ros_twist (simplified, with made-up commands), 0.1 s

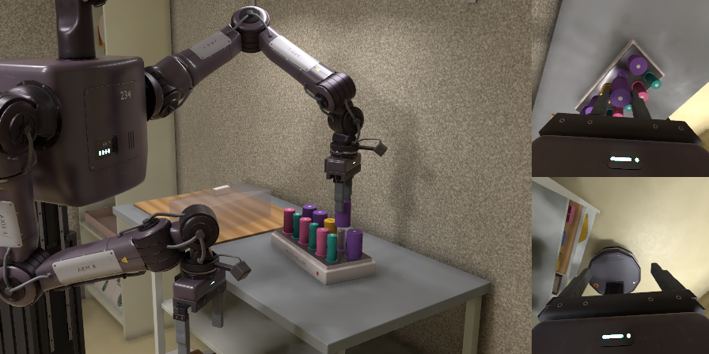R 377 -93 39, 0 0 -100, 0 -100 0, 110. L 477 418 158, 0 0 -100, -5 -100 0, 37. Base. Camera 917 -984 605, -40 88 -25, 91 42 0

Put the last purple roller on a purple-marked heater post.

right_twist: {linear: {x: 0.000, y: 0.000, z: 0.000}, angular: {x: 0.00, y: 0.00, z: 0.00}}
right_gripper: {position: 0.110}
left_twist: {linear: {x: 0.004, y: -0.001, z: -0.054}, angular: {x: 0.00, y: 0.00, z: 0.00}}
left_gripper: {position: 0.028}
cmd_vel: {linear: {x: 0.000, y: 0.000}, angular: {z: 0.00}}
